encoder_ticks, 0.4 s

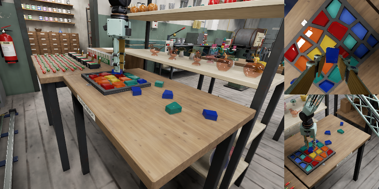R joints -8 46 103 -1 31 64, 793 102 886, -2 -2 -100, 81 58 -2, 42. Torso joints 165. Camera 384 -637 1073, 57 72 -38, 80 -60 6
1958,2576,3226,2032,2403,2771,42,165

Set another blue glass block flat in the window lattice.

1915,2625,3111,2047,2458,3133,32,165
